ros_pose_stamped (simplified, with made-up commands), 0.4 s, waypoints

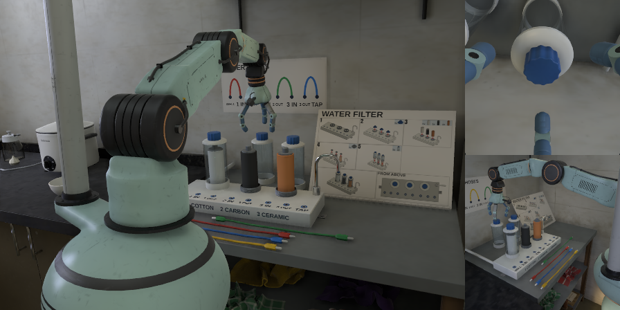R 658 326 216, 13 6 -99, 6 100 7, 95, tips 0 -55 147, 48 27 146, -48 28 147. Base. Camera -372 -605 495, 66 70 -27, 71 -70 -6
pose: {position: {x: 0.6585, y: 0.3263, z: 0.2162}, orientation: {x: 0.034, y: 0.997, z: 0.034, w: 0.066}}
gripper: {position: 0.0947}
thumb: {thumb_x: 0.0000, thumb_y: -0.0552, thumb_z: 0.1469}
index: {index_x: 0.0478, index_y: 0.0274, index_z: 0.1463}
middle: {middle_x: -0.0483, middle_y: 0.0278, middle_z: 0.1470}
base: {forward: 0.0000, left: 0.0000, turn_left: 0.000}

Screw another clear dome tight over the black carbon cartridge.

pose: {position: {x: 0.6693, y: 0.3310, z: 0.1419}, orientation: {x: 0.035, y: 0.997, z: 0.034, w: 0.066}}
index: {index_x: 0.0478, index_y: 0.0275, index_z: 0.1462}
middle: {middle_x: -0.0482, middle_y: 0.0278, middle_z: 0.1470}
base: {forward: 0.0000, left: -0.0001, turn_left: 0.000}
